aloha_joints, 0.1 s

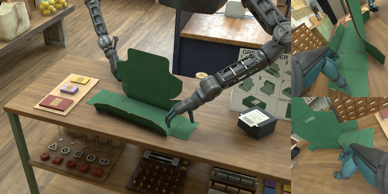R joints 39 74 -98 113 -24 12 147, 283 -180 908, -38 76 -52, 92 22 -33, 42, tips 15 18 124, 21 75 125, 4 75 125, -13 75 122. L joints 47 58 -84 97 79 -27 -21, 462 210 882, -5 -4 -100, -59 80 -1, 93, tips 15 7 125, 21 -101 125, 4 -101 125, -13 -102 122. Torso joints 510. Base. Camera 1488 665 1776, -70 -44 -57, -53 85 1
[0.813, 1.014, -1.471, 1.696, 1.382, -0.472, -0.359, 0.97, 0.015, 0.007, 0.125, 0.021, -0.101, 0.125, 0.004, -0.101, 0.125, -0.013, -0.102, 0.122, 0.681, 1.300, -1.706, 1.964, -0.425, 0.203, 2.573, 0.44, 0.015, 0.018, 0.124, 0.021, 0.075, 0.125, 0.004, 0.075, 0.125, -0.013, 0.075, 0.122, 0.510, 0.000, 0.000, 0.000]

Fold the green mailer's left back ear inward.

[0.840, 0.932, -1.474, 1.629, 1.555, -0.544, -0.626, 0.97, 0.015, 0.007, 0.125, 0.021, -0.101, 0.125, 0.004, -0.101, 0.125, -0.012, -0.101, 0.122, 0.707, 1.318, -1.726, 1.953, -0.441, 0.227, 2.586, 0.44, 0.015, 0.018, 0.124, 0.021, 0.075, 0.125, 0.004, 0.075, 0.125, -0.013, 0.075, 0.121, 0.510, 0.000, 0.000, 0.001]
